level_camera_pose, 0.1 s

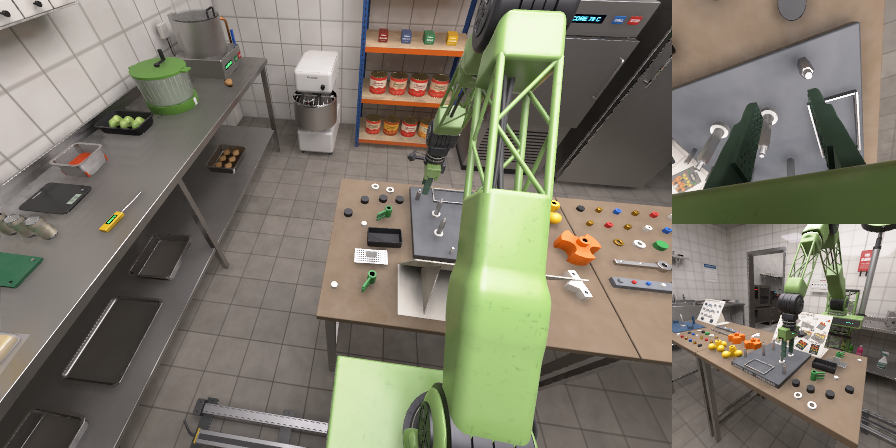R 354 751 814, 1 100 0, 20 0 98, 48. Base. Camera 872, 0 77 64, 100 0 0
R588688453501600500520500598048 B500500500

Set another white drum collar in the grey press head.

R580693462501600500523500597048
